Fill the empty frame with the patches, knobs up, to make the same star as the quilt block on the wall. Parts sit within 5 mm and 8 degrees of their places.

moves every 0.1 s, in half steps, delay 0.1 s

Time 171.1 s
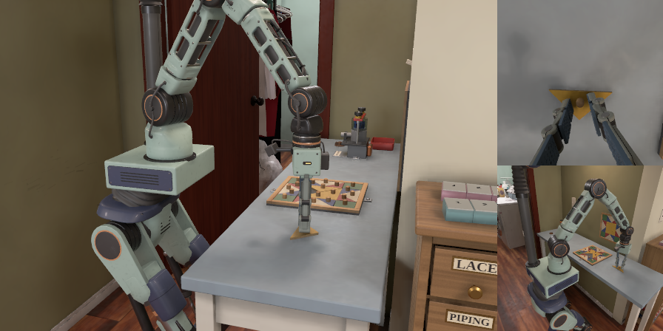C516 R532611520500600500506500600028e484478558

hold
R500500500500500500472
hold
hold
hold
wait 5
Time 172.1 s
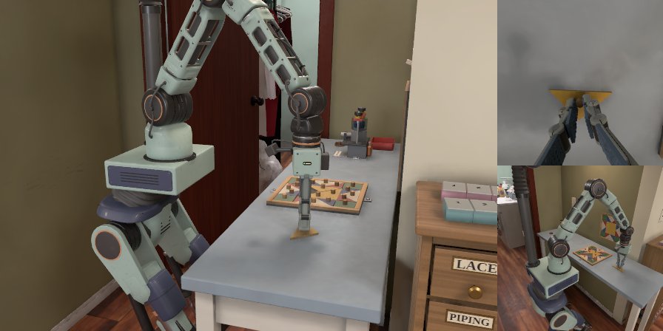C516 R532611520500600500506500600012e484478558

hold
R500492500
R499480502
R501468509
R504460520
R506462540
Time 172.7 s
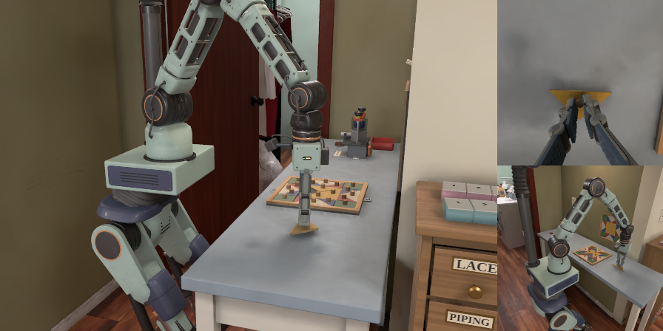C516 R532607520500600500506500600012e482477560

R511472563
R515482583502498501500
R517492596
R516498604500498500500
R518500607500498500500
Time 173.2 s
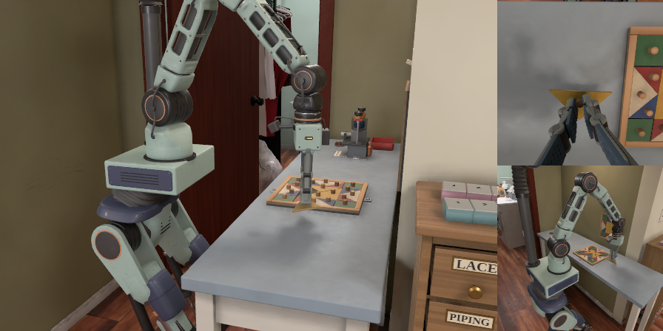C516 R534600538500600500505500600012e478471570

R519500607
R518502607502498501500
R518500607
R518500607502498501500
R516500598502496501500
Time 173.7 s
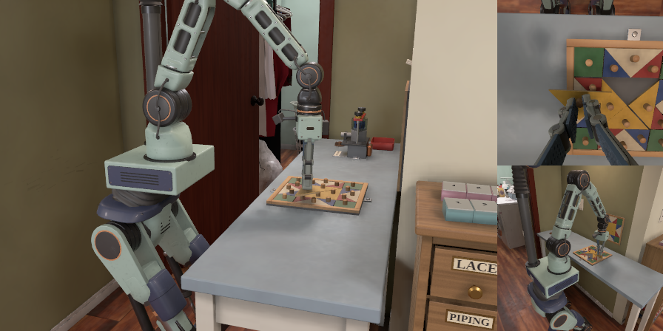C516 R539601567499600499503501600012e477469580

R514502585
R512506565
R508514545
R505518525
R501520509
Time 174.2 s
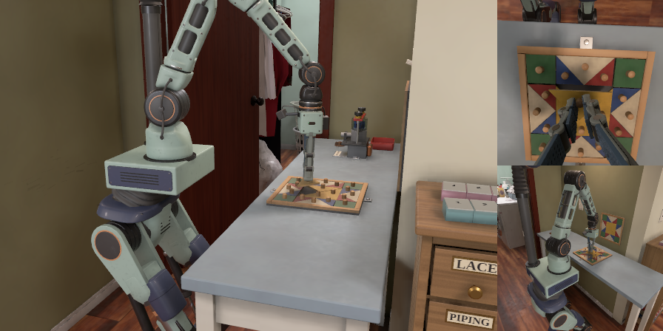C516 R542602588499600500501500600012e480470586

R500518500
hold
hold
hold
R500506500
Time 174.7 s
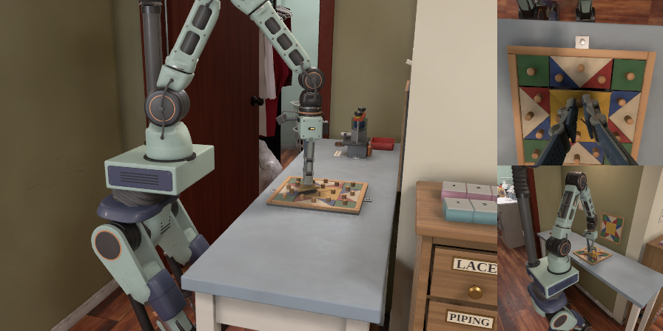C516 R542605589499600500501500600012e482471586

R502512501
R502516501
R500516500
R498512499
R500506500
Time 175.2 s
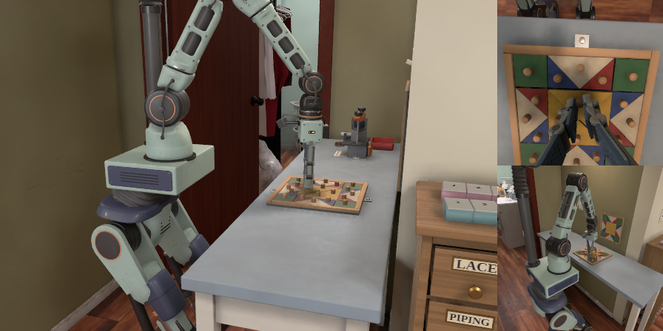C516 R542608589499600500501500600012e484472586

R500502500
hold
hold
R500500500498500499516
hold
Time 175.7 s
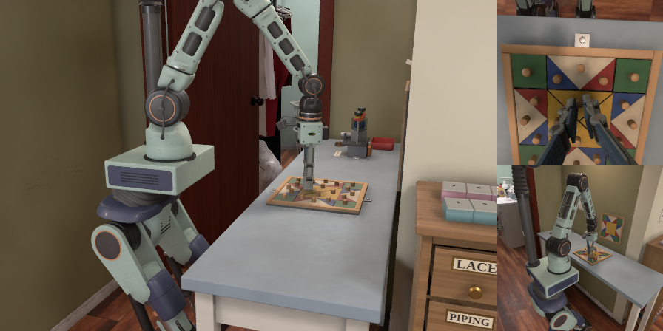C516 R542609589499600500501500600012e485473586

hold
hold
R498494499
R498480499
R500462500502500501540
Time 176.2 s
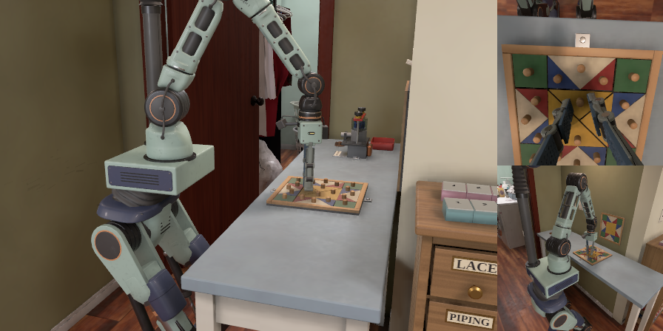C516 R542608589499600499501501600028e484472586

R502446501502500501540
R500434500500500500540
R500422500500500500540
R498414499500500500540
R498412499500500500540
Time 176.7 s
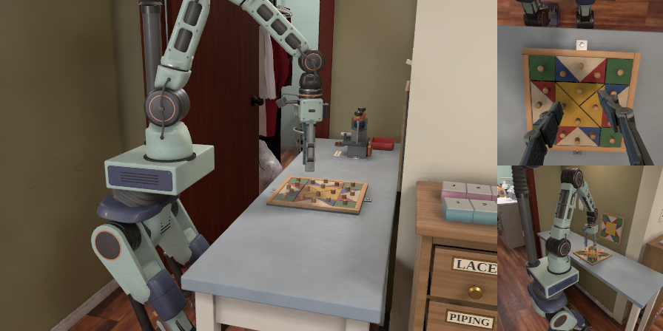C516 R542591589500600500501500600070e474468587

R500426500500500500540
R500448500499500502540
R500472500499500502533
R500488500
R500498500
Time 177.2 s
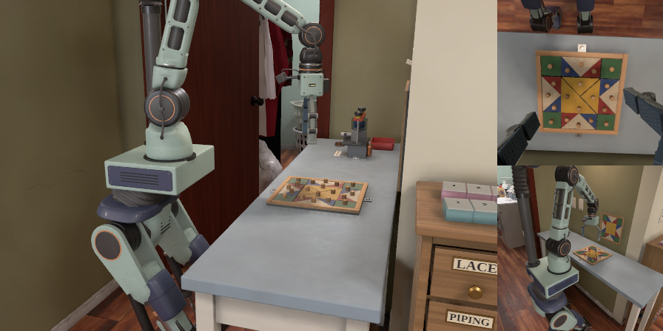C516 R542576588500600499501501600138e464465588

hold
hold
hold
hold
hold
